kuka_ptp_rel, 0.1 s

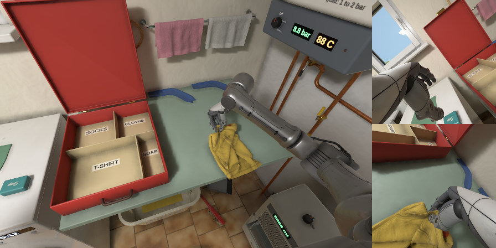R joints 33 42 -29 107 54 -92 8, 605 -267 84, -27 -20 -94, 75 58 -33, 0, tips 18 48 132, 25 62 135, 7 61 135, -11 56 131. L joints 62 122 -107 136 -30 -32 129, 461 482 252, 42 6 -91, -90 -11 -42, 70, tips 12 -8 134, 25 -94 136, 7 -94 136, -11 -94 132. Torso joints 798. Base. Head -12 46. Camera 133 -15 648, 68 -14 -72, -20 -98 0

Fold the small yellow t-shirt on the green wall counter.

R: PTP_REL {A1 -2.33, A2 1.26, A3 2.28, A4 3.12, A5 0.03, A6 1.90, A7 -0.16}
L: PTP_REL {A1 0.01, A2 0.03, A3 -0.02, A4 0.00, A5 -0.05, A6 0.02, A7 0.04}
L: GRIP(69.2)
SET_base({forward 0.0, left 0.0, turn_left -0.05})
